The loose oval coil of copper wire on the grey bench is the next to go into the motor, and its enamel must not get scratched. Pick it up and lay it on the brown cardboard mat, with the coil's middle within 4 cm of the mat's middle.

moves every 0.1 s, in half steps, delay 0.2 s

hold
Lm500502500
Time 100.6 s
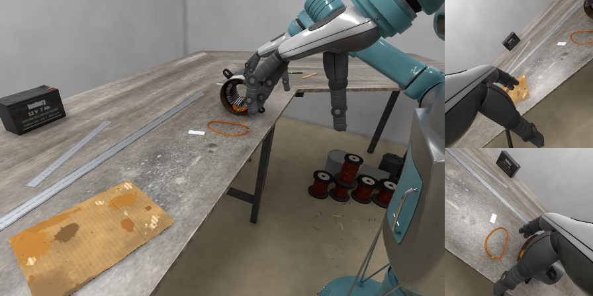C533 R528556426500600500410500543096t515488623i521606624m504606625e598530467 L523535332500600500590500457096t515512623i521394624m504394625e551529261

Li498500500m500519499
Li496500500m500544485
Li495500500m501555462
Lm502540457
Li498500500m502517470
hold
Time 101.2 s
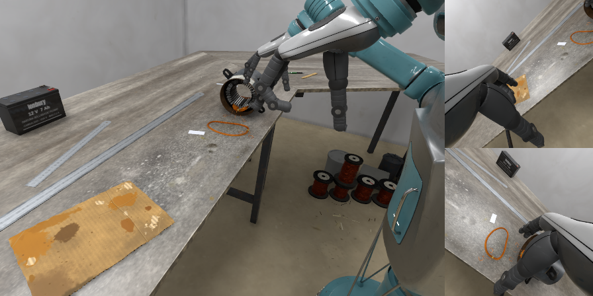C533 R528556426500600500410500543096t515488623i521606624m504606625e598530467 L523535332500600500590500457080t515512623i517394624m504440609e551529261

Lm500501494
Li500501500m500500495
R505490506 L498504514500506500500t500494501i500506501
R510472517 L494512535500514500500t500489501i500511501
R520456532 L491522561500522500500t500488501i500514498
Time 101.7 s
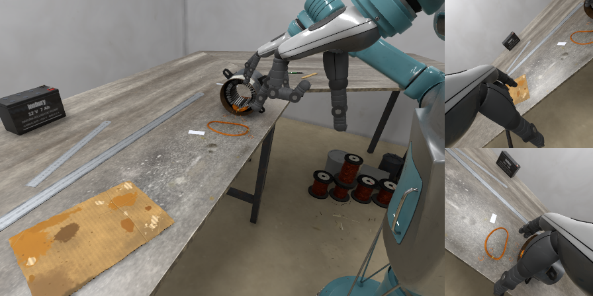C533 R528556426500600500410500543096t515488623i521606624m504606625e598530467 L523535332500600500590500456071t515512623i516396624m506456575e551529261

R529444545 L487530582500528500500t500489499i499514492
R536446556 L486534594502530502500t500490493i500513484
R539452562 L485536598502532502500t500488485i501511485
R536468556 L485538598502532500500t500489484i501510491e469492552
R529482545 L483538598502532500500t500490489i501510498
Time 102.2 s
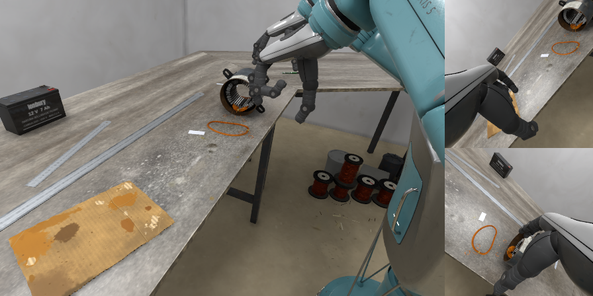C533 R535544437500600500410500543096t515488623i521606624m504606625e604527471 L519542351500600500578500437040t516493621i515420613m506456574e544527269

R519492528 L482540596502530502500t501488495i501511500
L483542598502530502500i501505500
L484544596504532500500t502490500i501505500
L484546596504532500500t501493500i500504500
L484548594502530502500t500500499i500503499e474516575
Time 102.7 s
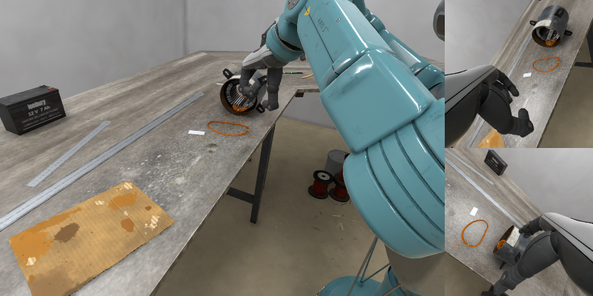C533 R541540445500600500410500543096t515488623i521606624m504606625e611527477 L515552375500600500559500419017t516477607i517433608m506456574e535527286

L484550592502530502500t500497497i502510496m500500497e478518577
Re504494500 L486554590502532502500t500500499i500501500m499500500
L483560588502532502500t500499500i500500501m500500501
L485564584502532502500t500499502i499496502
L487570580502530502500t500499501
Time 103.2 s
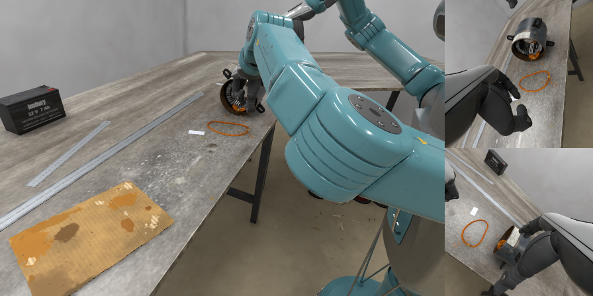C533 R540540445500600500410500543096t515488623i521606624m504606625e611526477 L511566402500600501530501405007t517471605i518440607m506457573e528532306

L487576570502530502500
L490580559502530502500
L493574543502528502500
L495560527502526500500
L497536512502518500500
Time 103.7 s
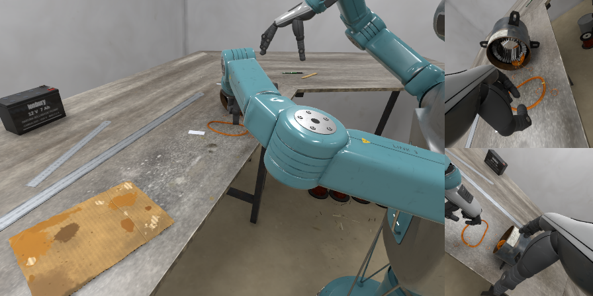C533 R540540445500600500410500543096t515488623i521606624m504606625e611526477 L508586421500600502502502400008t517470606i518437608m506456574e526546326

hold
L500502500
hold
hold
L500502500500498500500
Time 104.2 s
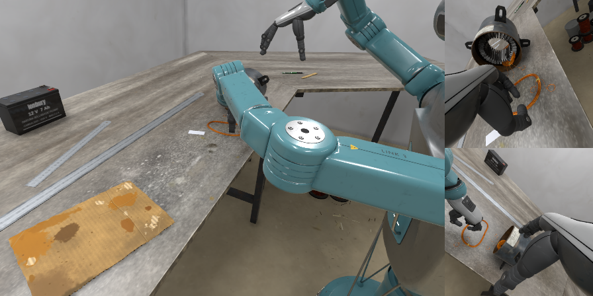C533 R541540445500600500410500543096t515488623i521606624m504606625e611526477 L507593423500600503492503400008t517470606i518437608m506456574e526552331

L500506502502496500500
L500508504504494500500e499496492
L500510504504494500500e499496492
L500508502502494502500e497502494
L500512500e498506498
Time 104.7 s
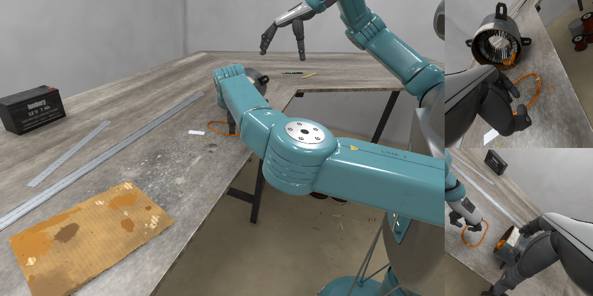C533 R540540445500600500410500543096t515488623i521606624m504606625e611526477 L507594424501600505495505400008t517470606i518437608m506456574e526552330

L498512500
L498512500
L500512500
L500512500
L500510500
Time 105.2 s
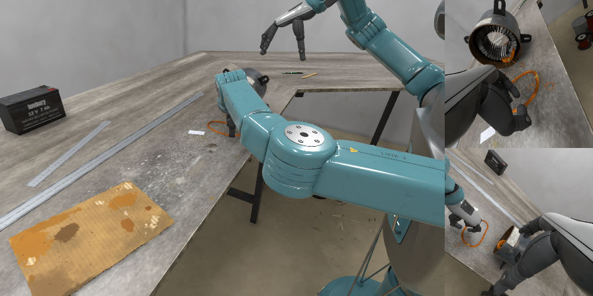C533 R541540445500600500410500543096t515488623i521606624m504606625e611526477 L507597424500600506497505400008t517470606i518437608m506456574e526553330

L500510500
L500512500
L500512500
L500512500
L500512500
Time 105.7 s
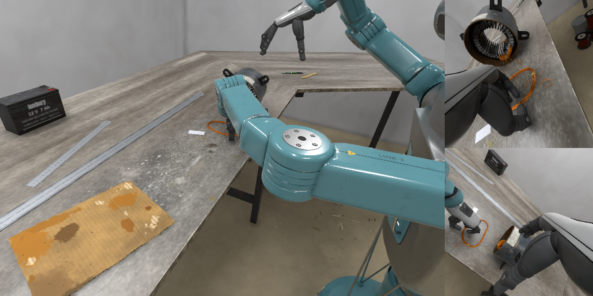C533 R540540445500600500410500543096t515488623i521606624m504606625e611526477 L507600424500600505497505400008t517470606i518437608m506456574e526555329

L500500500
L500498500t501501501
hold
hold
hold
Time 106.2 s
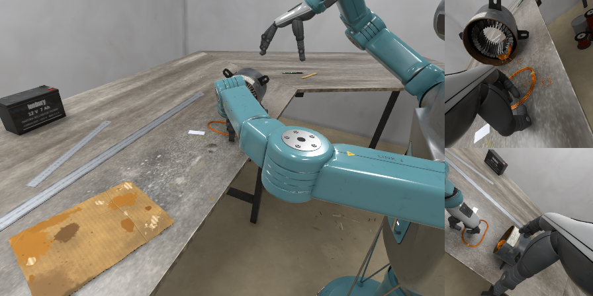C533 R540540445500600500410500543096t515488623i521606624m504606625e611526477 L507600424500600505497505400008t517470606i518437608m506456574e526555329

hold
L500502500
L500506500
L500508500t500495500i501505500
hold
Li501505500
Li500505500
Lt500499501i500505500
Lt500499500i500505500
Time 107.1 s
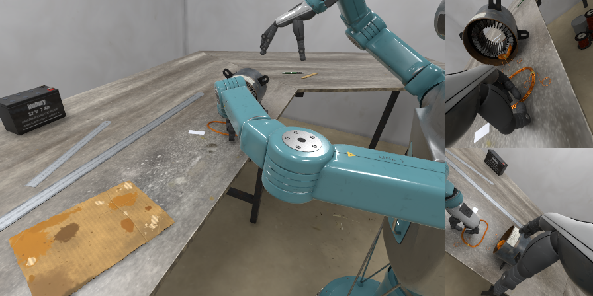C533 R541540445500600500410500543096t515488623i521606624m504606625e611526477 L507600424500600506497506400001t518466606i519442608m506456574e526556329

L500508500t500498500i501504500
Lt500497501i501504500
Lt500497501i501504500
L500508500t500496500i500504499
Lt500500499i500501500
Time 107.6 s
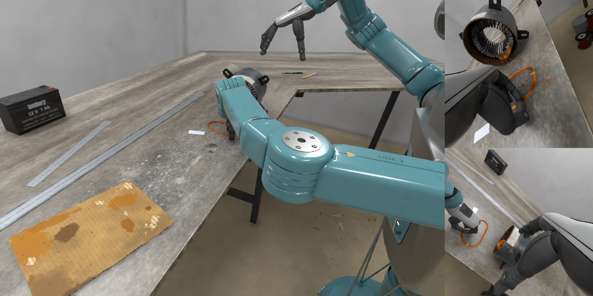C533 R541540445500600500410500543096t515488623i521606624m504606625e611526477 L507600424500600506497506400000t518463606i520448608m506456574e526556329

Lt500497498i500503498m500500499
L500508500t501495497i501505497m500500497
hold
Lt500494498m500500497
Lm500500497
Lm500500497
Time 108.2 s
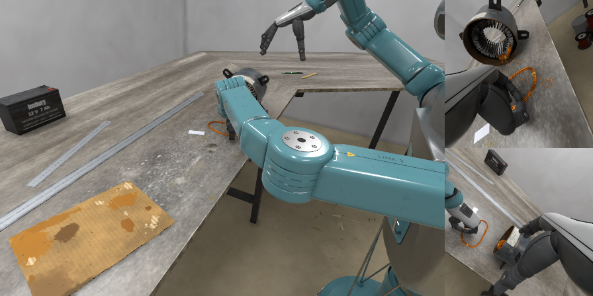C533 R540540445500600500410500543096t515488623i521606624m504606625e611526477 L507600424500600506497506400000t518463606i520449608m506456572e526556329

Lm500500497
Lm500500497
L500502500m500500497
L500490500m500500497
L500474504m500500497
L501456510m500499498
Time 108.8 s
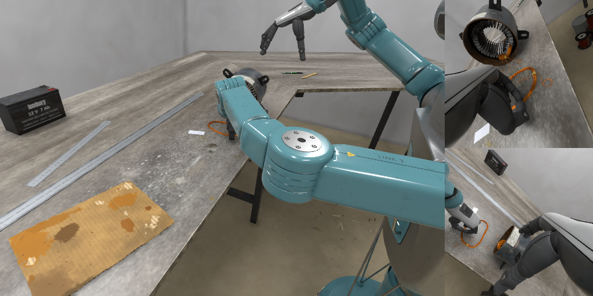C533 R541540445500600500410500543096t515488623i521606624m504606625e611526477 L507600424500600506497506400000t518463606i520448608m506456566e526556329

L502446520i501506497m500499498
L501440532
L503442546
L502448556
L504450552
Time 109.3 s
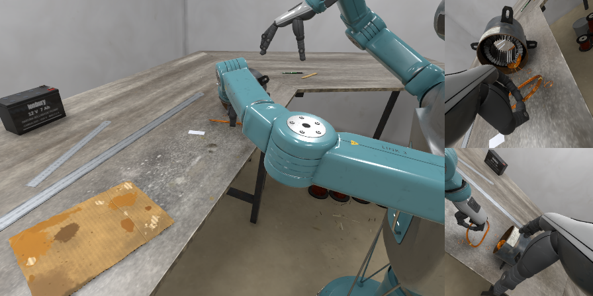C533 R540540445500600500410500543096t515488623i521606624m504606625e611526477 L507589428500600505497505400000t518463606i520448608m506455563e528550335

L502442536t501494497
L502442518
L501448508
L500464502
hold
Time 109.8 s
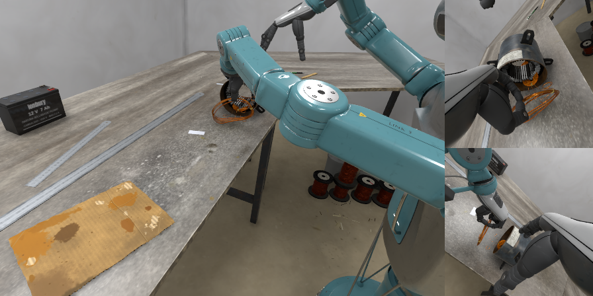C533 R540540445500600500410500543096t515488623i521606624m504606625e611526477 L508576439500600505497505400000t517462606i520449608m506455563e536543350

L500496500
hold
hold
hold
hold
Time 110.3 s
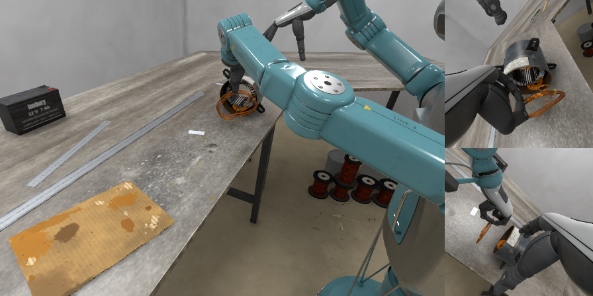C533 R540540445500600500410500543096t515488623i521606624m504606625e611526477 L508570439500600505497505400000t517462606i520449608m506455563e537540352

hold
hold
hold
L488498483500490500500e485492473
L476496466500478500500e472488449
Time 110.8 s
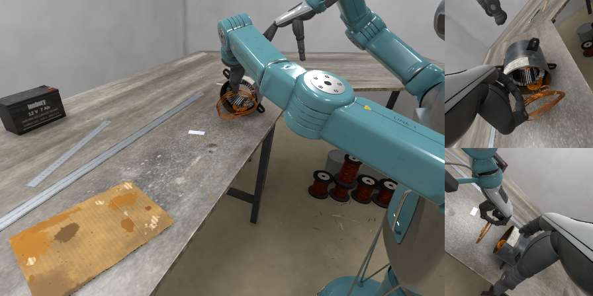C533 R540540445500600500410500543096t515488623i521606624m504606625e611526477 L508570439500600505497505400000t517462606i520449608m506455563e537540352

L464494448500470500500e466488431
L457496434500466500500e466490425
L447494421500464498500e471488417
L440492414502464498500e477488416
L438494410500466500500e483492419
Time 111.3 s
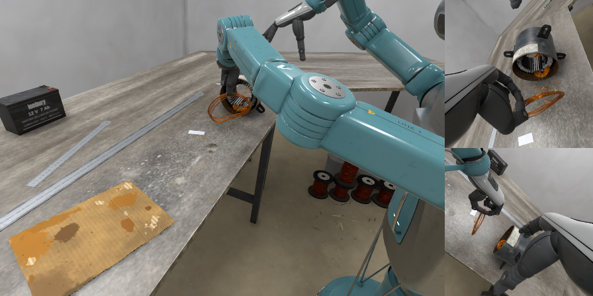C533 R540540445500600500410500543096t515488623i521606624m504606625e612526477 L501569429498600505517505402000t517462606i520449608m506455563e531538339

L436494408500466500500e488490427
L436496408500464500500i500505496
L436496410500464500500
L436498410498464500500
L434500411498464498500
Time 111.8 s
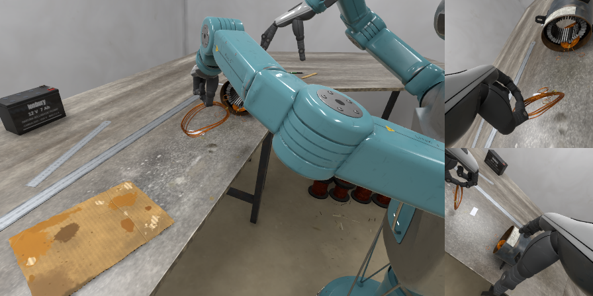C533 R540540445500600500410500543096t515488623i521606624m504606625e612526477 L486567407497600505545506411000t517462606i520449608m506455563e527536317

L434500411500464500500e503496453
L434498411500464500500e506492459
L434498413498464500500e506496467
L432502413498464500500e503502475
L432504413500464500500e502502480
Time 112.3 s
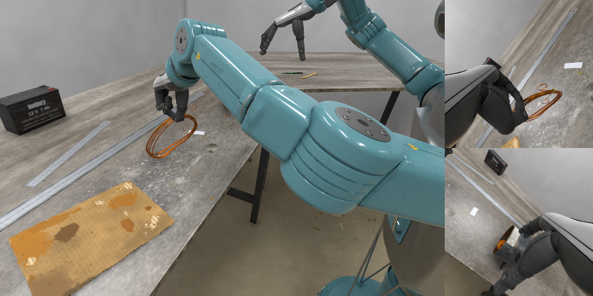C533 R540540445500600500410500543096t515488623i521606624m504606625e612526477 L469567383496600504572506431000t517461606i519449608m506455563e527535304

L432504411500464500500
L434508413498464502500
L434512413498464500500
L436516412500468500500
L440522414500474502500
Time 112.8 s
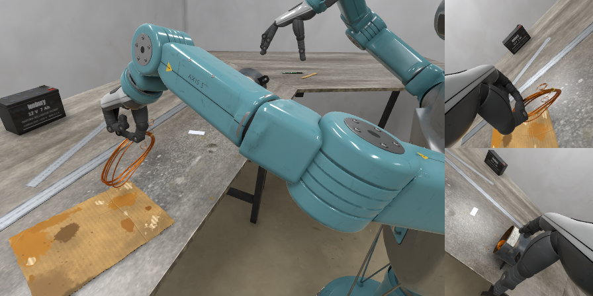C533 R541540445500600500410500543096t515488623i521606624m504606625e611526477 L449568357495600502592505461000t517461606i519449608m506455563e528536300

L458532424498484502500
L479540436e503514470
L511538455i501505497
L539538472
L552546482
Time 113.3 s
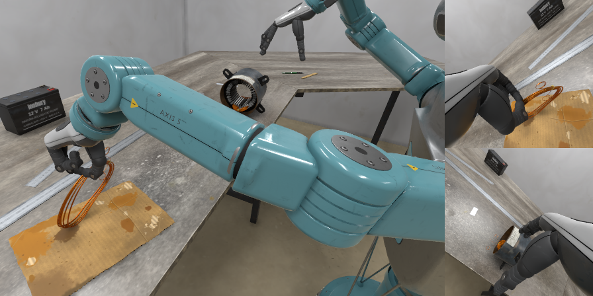C533 R540540445500600500410500543096t515488623i521606624m504606625e611526477 L437574337495600501598505480000t517461606i519450608m506455563e527540298

L553544488
L547546491
L539554492
L528558495
L518552496
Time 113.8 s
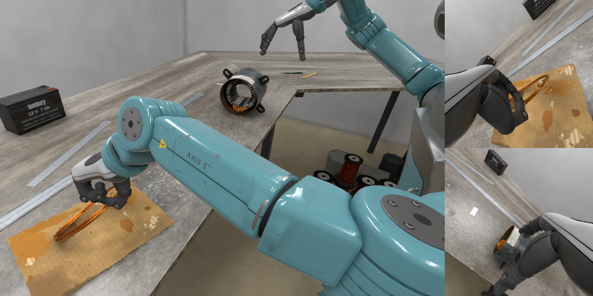C533 R540540445500600500410500543096t515488623i521606624m504606625e612526477 L448584331494600500598506480000t517462606i519450608m506455563e532544280

L508540499
L504528500
L502516500e500498500
hold
hold
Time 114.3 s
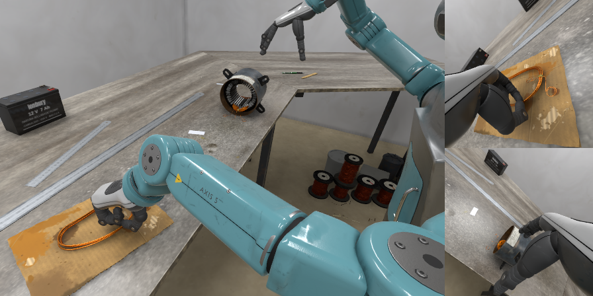C533 R540540445500600500410500543096t515488623i521606624m504606625e612526477 L453597330494600501598506480000t517461606i519450608m506455563e534549275

hold
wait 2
Lt501496498i501503497m500500501
Lt501500500i500497499m500501505
Lt501505501i499491500m500501510
Lt501507501i499489500m500500508
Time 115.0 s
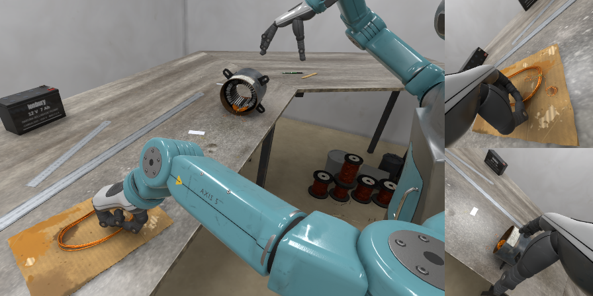C533 R540540445500600500410500543096t515488623i521606624m504606625e612526477 L453599330495600501598505480000t517461605i519449607m506455563e534548275

Li498491501m500500506
hold
Li500499500
hold
L500492500t500503500i500498500
L500480500
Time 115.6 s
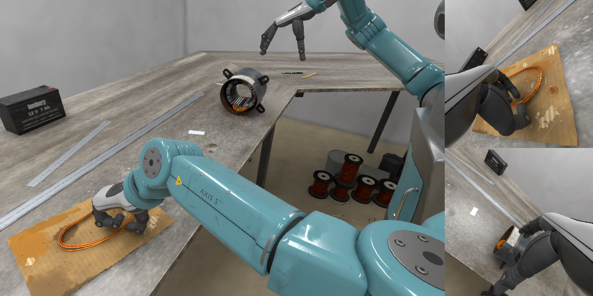C533 R540540445500600500410500543096t515488623i521606624m504606625e612526477 L453599330495600501598505480006t518468606i518438608m507457574e534548275

L502464500t499505501i499495500
L504448500t499504500
L510434497t499505500i499495500
L518424496t500504500
L526422495t500505500i500496500
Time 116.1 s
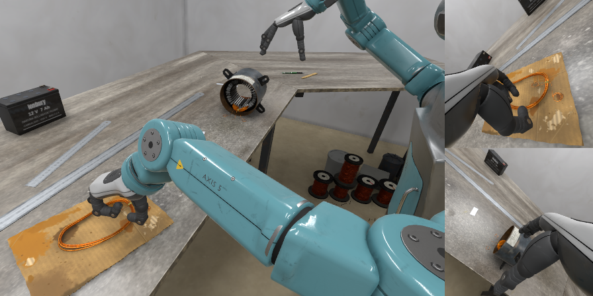C533 R540540445500600500410500543096t515488623i521606624m504606625e612526477 L454590330494600501598506480014t517473606i517433608m507457574e534546275

Re500500500 L531426493t500504500i500496500e515472486
L531438491t499504500i499495500
L527452493t499504500i499495500
L520472498
L508488499t500502500
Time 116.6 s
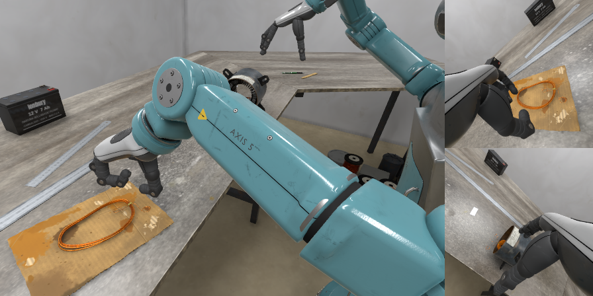C533 R540540445500600500410500543096t515488623i521606624m504606625e612526477 L460572328494600501598506480023t517479606i517427608m507457574e538540272

hold
hold
L500500500
hold
hold
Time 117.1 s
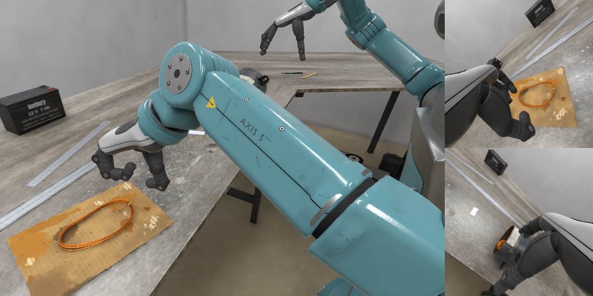C533 R540540445500600500410500543096t515488623i521606624m504606625e612526477 L463569328494600501598506480027t516482606i516423608m507457574e538539271

hold
hold
hold
hold
hold
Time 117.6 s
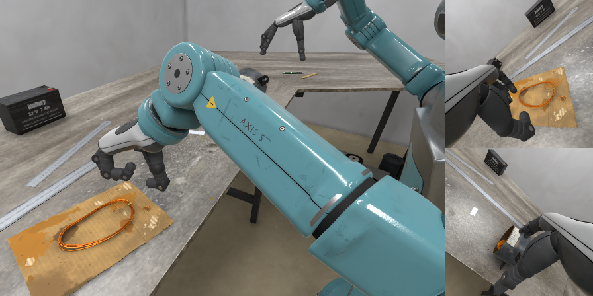C533 R540540445500600500410500543096t515488623i521606624m504606625e612526477 L463569328495600501598505480027t516482606i516423608m507457574e538539271

done
